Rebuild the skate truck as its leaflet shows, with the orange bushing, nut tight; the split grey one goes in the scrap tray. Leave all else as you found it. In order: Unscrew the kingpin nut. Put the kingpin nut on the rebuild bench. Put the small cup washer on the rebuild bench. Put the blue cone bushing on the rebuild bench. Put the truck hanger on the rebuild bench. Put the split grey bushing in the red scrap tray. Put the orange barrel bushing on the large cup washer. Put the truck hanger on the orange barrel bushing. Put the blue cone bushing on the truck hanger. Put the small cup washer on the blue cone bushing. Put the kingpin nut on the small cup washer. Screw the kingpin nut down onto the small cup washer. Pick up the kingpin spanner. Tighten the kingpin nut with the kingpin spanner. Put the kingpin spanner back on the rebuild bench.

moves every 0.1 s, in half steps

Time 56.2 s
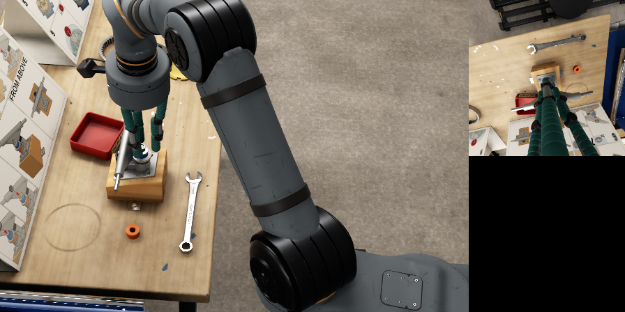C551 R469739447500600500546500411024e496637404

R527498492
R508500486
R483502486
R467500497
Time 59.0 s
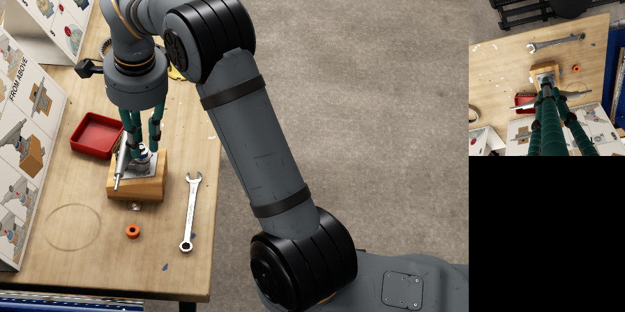C551 R468739447500600500546500411024e496637404

R531500505
R527500492
R509498484
R483500486
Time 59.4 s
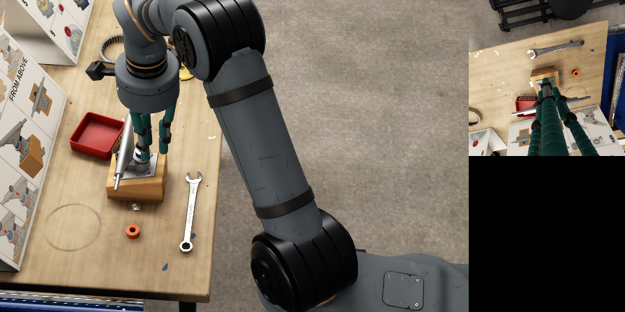C551 R471739445500600500546500411024e498635403

R467500497
R473502508
R490502513
R517500514
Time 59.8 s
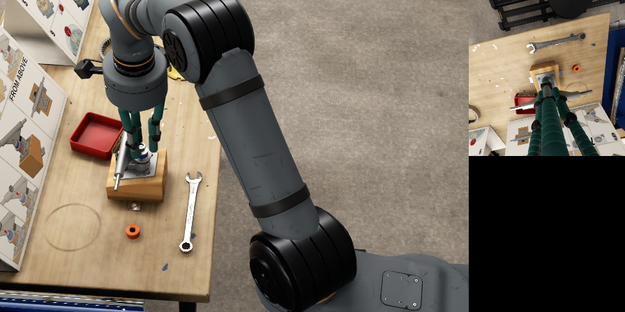C551 R468739447500600500546500411024e496637404

R531498505
R527498492
R509500484
R483500486
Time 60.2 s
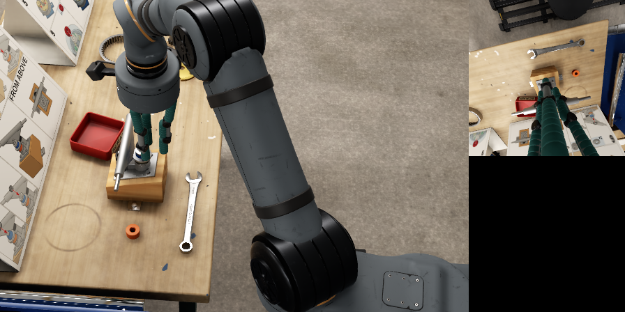C551 R471739445500600500546500411024e498635403

R467500497
R472500509
R489502514
R517500514
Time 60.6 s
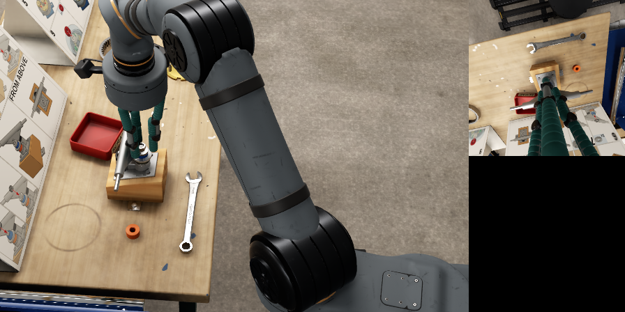C551 R468739448500600500546500411024e496637404

R533498503
R528498491
R509500484
R481502488
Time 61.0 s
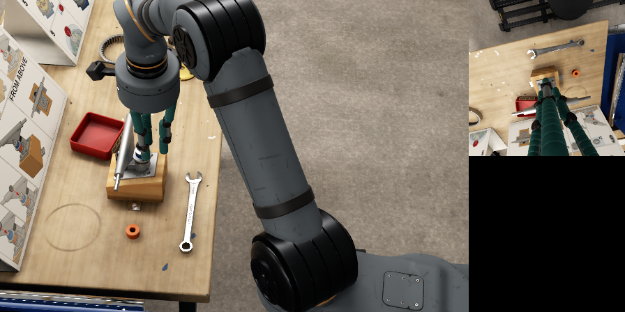C551 R471739445500600500546500411024e498635403

R467500497
R473500508
R490500513
R517500514
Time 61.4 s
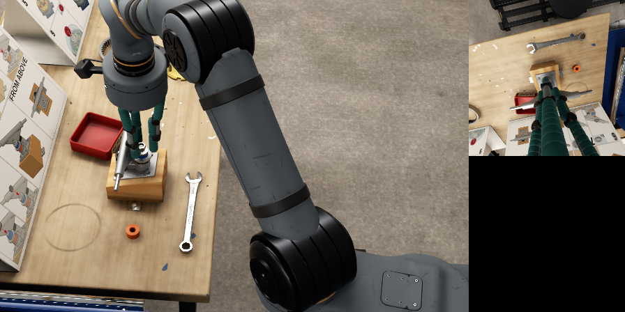C551 R468739447501600500546500411024e496637404

R531500505
R527500492
R509500484
R483500486
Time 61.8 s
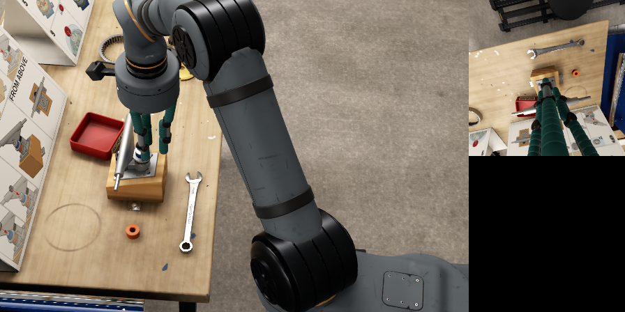C551 R471739445500600500546500411024e498635403

R467500497
R473500508
R489502514
R516500512
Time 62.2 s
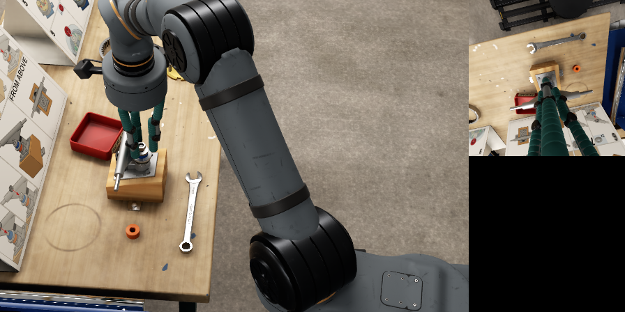C551 R468739447501600500546500411024e496637404

R533498503
R528498494
R509500484
R483500486
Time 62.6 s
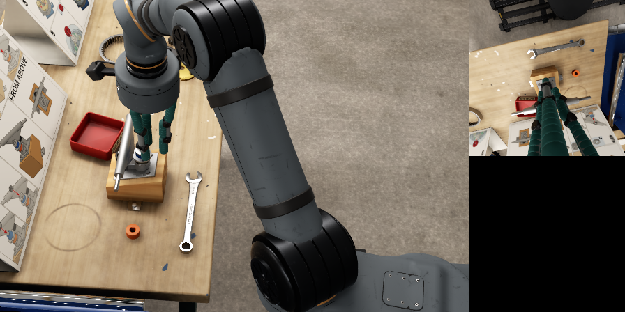C551 R471739445500600500546500411024e498635403

R467500497
R472500509
R489502514
R516500512
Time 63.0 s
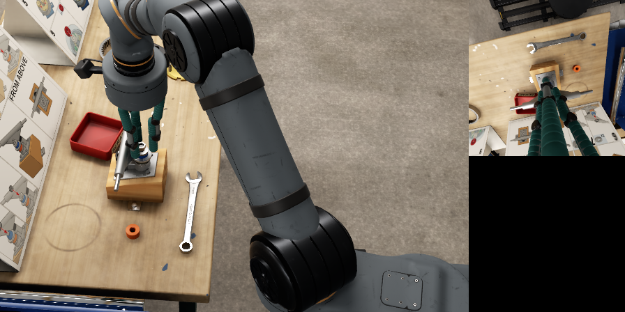C551 R468739447501600500546500411024e496637404

R533498503
R527498492
R509500484
R483502486
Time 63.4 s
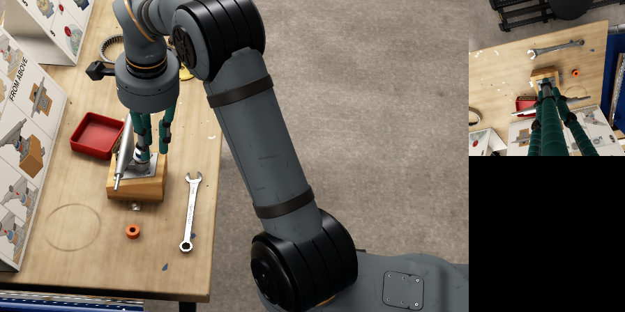C551 R471739445500600500546500411024e498635403

R467500497
R473500508
R490500513
R517500514
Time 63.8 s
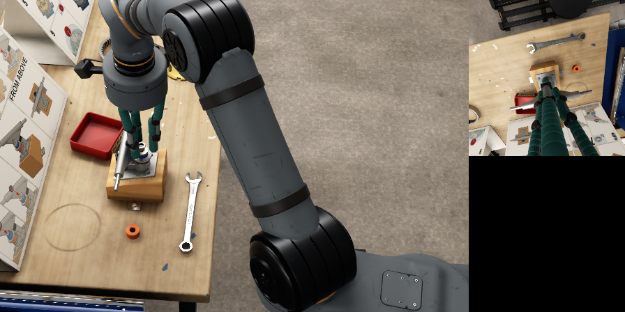C551 R468739447501600500546500411024e496637404

R531500505
R524500492
R505500483
R481500485
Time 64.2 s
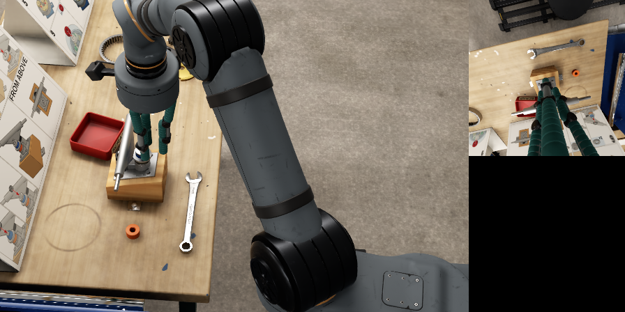C551 R471739445500600500546500411024e498635403

R469500495
R473498502
R487498505
hold
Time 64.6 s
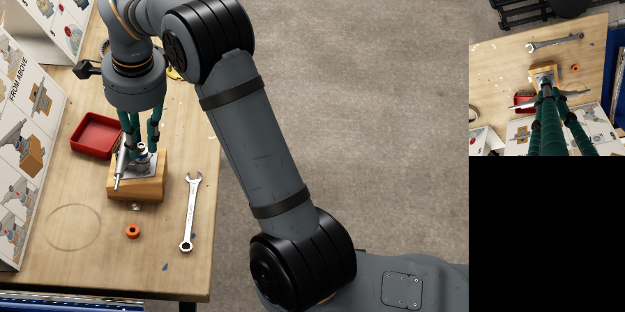C551 R467739446500600500546500411024e496636403

R502498504
hold
R499500501500500500486
hold
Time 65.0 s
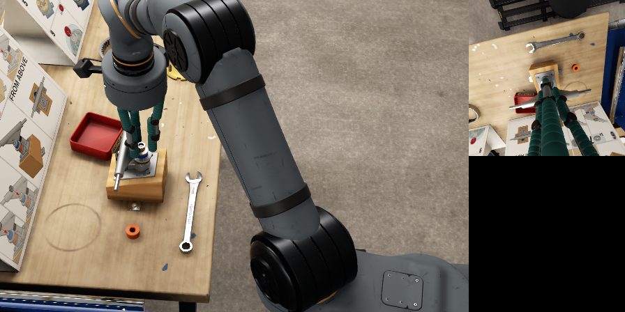C551 R467739447500600500546500411021e496637404

hold
hold
hold
hold
hold
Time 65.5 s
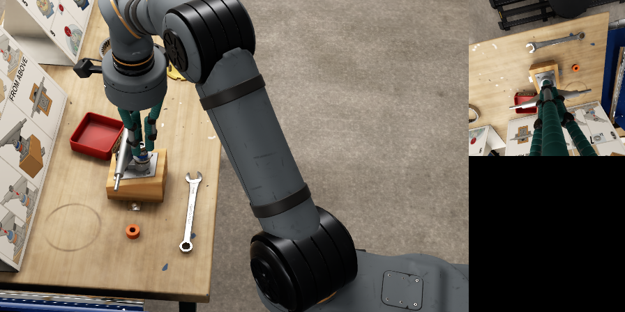C551 R467739447500600500546500411013e496637404

R500496500
R500494500
hold
hold
hold
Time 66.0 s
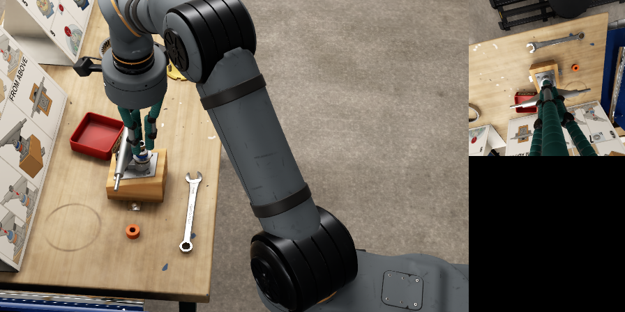C551 R467738447500600500546500411013e496636403

R500492500
R501484501
R505476518
R508476541
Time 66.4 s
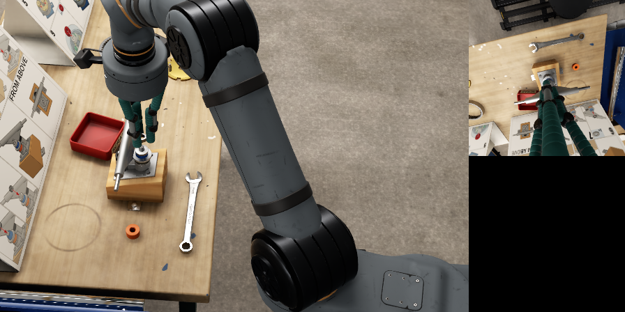C551 R468734449500600500546500411013e497635404

R513490576
R520512604
R522538614
R519560608
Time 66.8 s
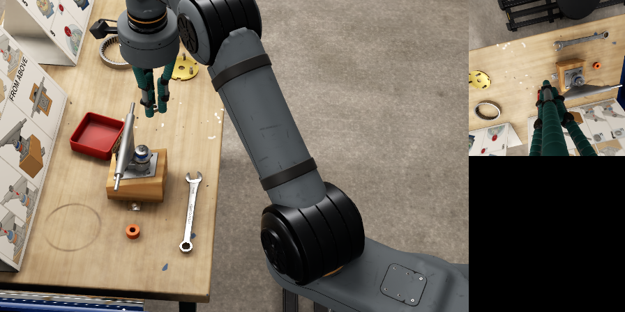C551 R472738471501600499546498411013e499645420

R515580592
R512596575
R506604549
R502600527
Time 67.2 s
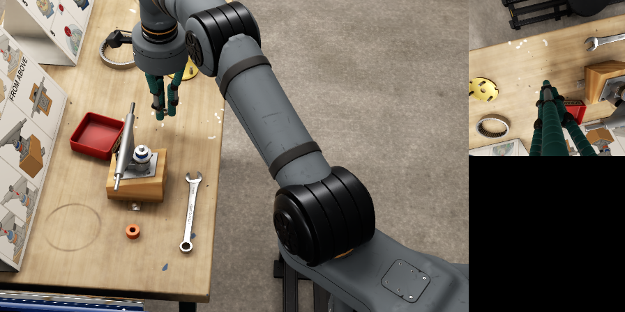C551 R474759484501600499546498411013e501665435

R499570513
R497536503
hold
R500502500
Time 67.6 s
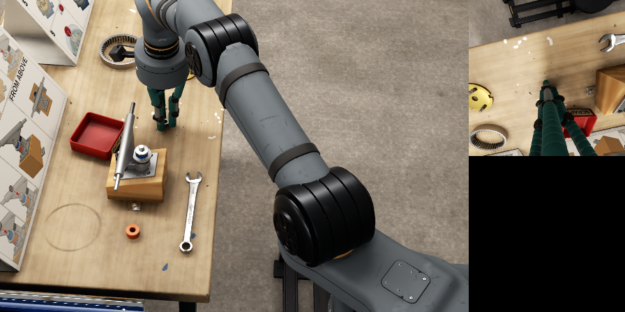C551 R474766485500600500546500411013e500672437

hold
hold
R500502500500500500514
hold
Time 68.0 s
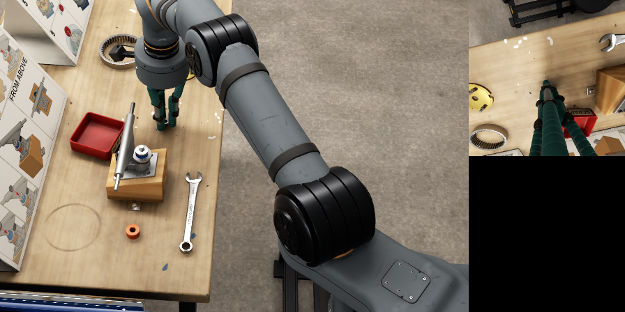C551 R474766485500600500546500411014e500672437

hold
R499502499
hold
hold
R499502499
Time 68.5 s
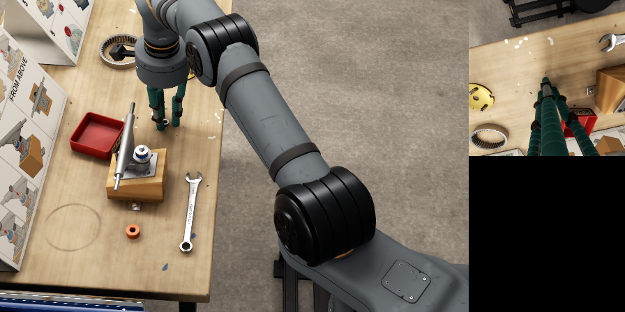C551 R474766486500600500546500411026e501672437

R499490499
R498472496
R498436490
R498406479
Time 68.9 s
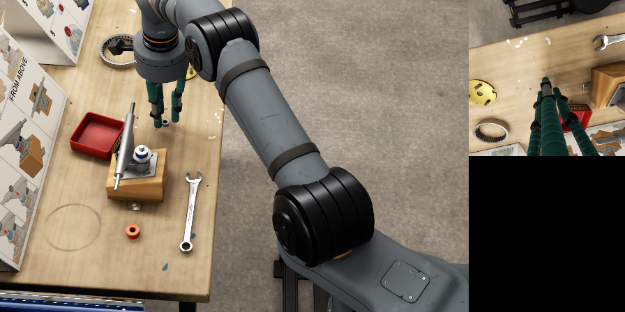C551 R474759485500600500546500411027e501666435

R493394461
R490402438
R485418417
R483436401
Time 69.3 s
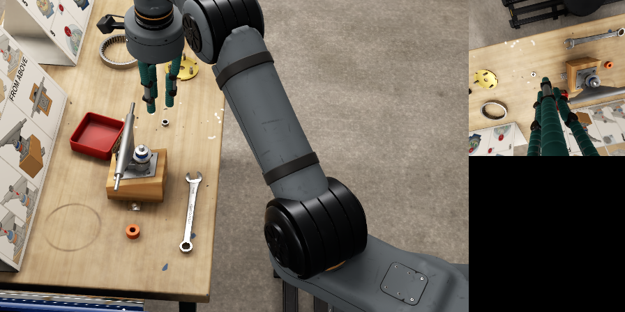C551 R472738473499600501546501411027e500647423

R481458389
R481480389
R485504408
R490522438
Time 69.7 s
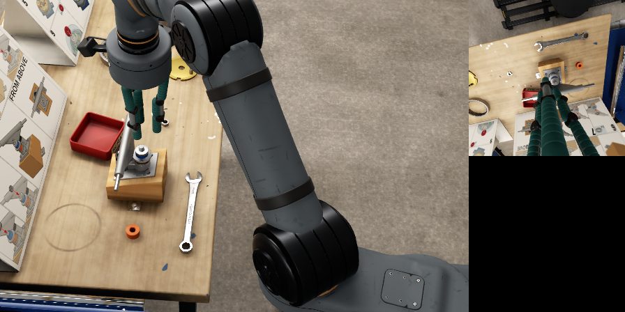C551 R468733450499600501546501411027e498635405

R496530469
R498528490
R500526500
R500524500500500500491
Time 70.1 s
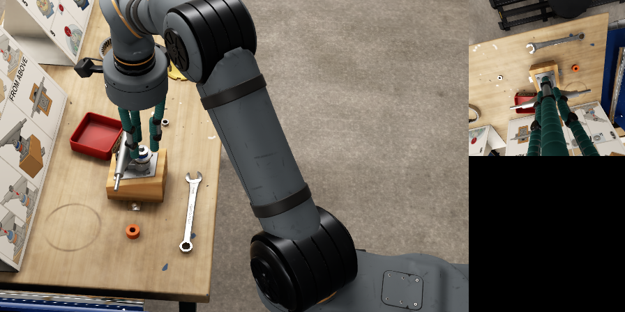C551 R467739447500600500546500411027e496637404

R500514500
hold
hold
hold
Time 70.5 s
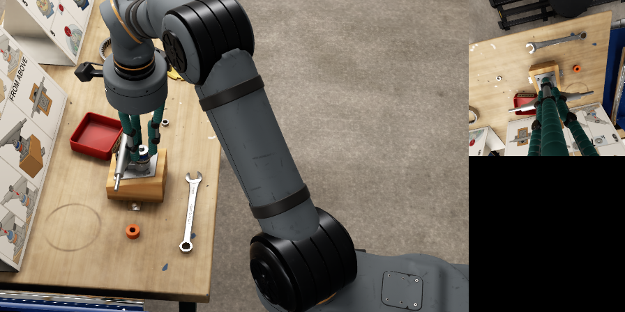C551 R467741447500600500546500411023e496637404

R503502500499500499494
hold
hold
R503502500500500500500
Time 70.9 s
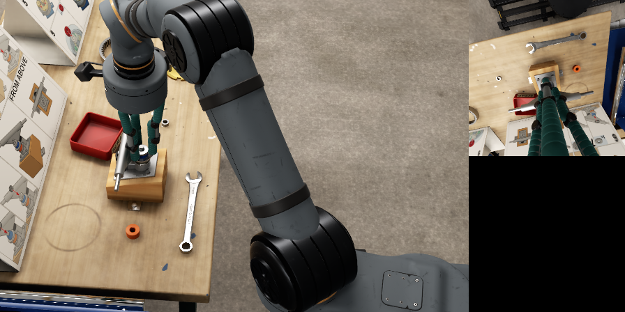C551 R467741447500600500546500411022e496638404

R503498500
R503480500
R504462501
R516458509
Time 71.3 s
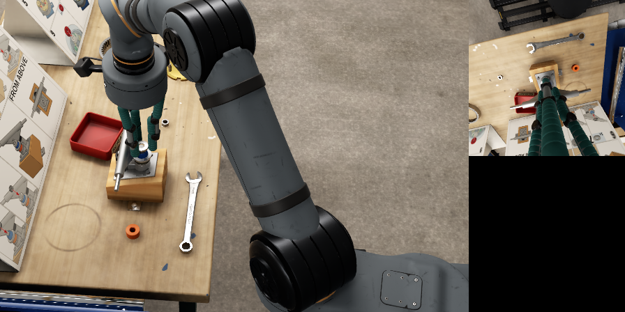C551 R467737447500600500546500411022e497636403

R526470522
R544492541
R564514558
R572540563
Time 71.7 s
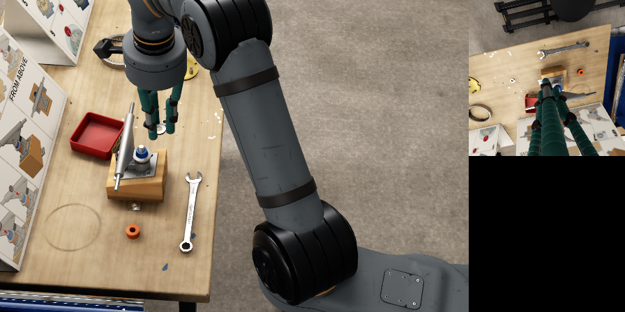C551 R477735455500600500546500411022e502635408

R568562559
R554584548
R541598536
R525600523
